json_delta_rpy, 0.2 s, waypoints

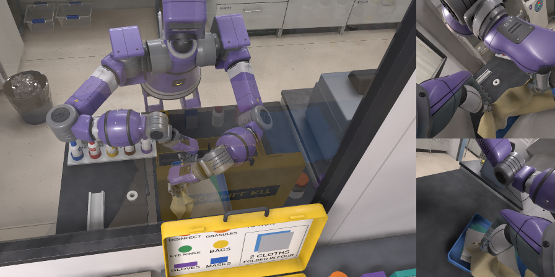R 388 -60 120, -1 -8 -100, 13 99 -8, 0, tips 14 38 125, 17 51 125, 3 47 125, -13 47 121. L 510 -113 136, -1 -9 -100, 35 93 -9, 0, tips 16 -40 125, 22 -52 126, 3 -45 124, -12 -47 122. Base. Camera 1152 -252 1169, -61 22 -76, 28 96 5

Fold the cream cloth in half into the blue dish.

{"right": {"position": {"x": -1.9, "y": 0.6, "z": -2.0}, "rotation": {"roll": 1.0, "pitch": -0.3, "yaw": 0.0}, "thumb": {"thumb_x": 4.0, "thumb_y": 23.8, "thumb_z": -10.1}, "index": {"index_x": 2.9, "index_y": -15.1, "index_z": -6.5}, "middle": {"middle_x": 1.3, "middle_y": -5.8, "middle_z": -3.0}, "ring": {"ring_x": 0.0, "ring_y": 0.4, "ring_z": -0.1}}, "left": {"position": {"x": 0.1, "y": 14.6, "z": -2.0}, "rotation": {"roll": 1.1, "pitch": -0.2, "yaw": 0.1}, "thumb": {"thumb_x": 3.0, "thumb_y": -30.8, "thumb_z": -15.5}, "index": {"index_x": -2.8, "index_y": 20.2, "index_z": -9.0}, "middle": {"middle_x": 1.9, "middle_y": 6.0, "middle_z": -3.6}, "ring": {"ring_x": 0.0, "ring_y": -0.9, "ring_z": -0.7}}, "base": {"forward": -0.2, "left": 0.1, "turn_left": 0.0}}
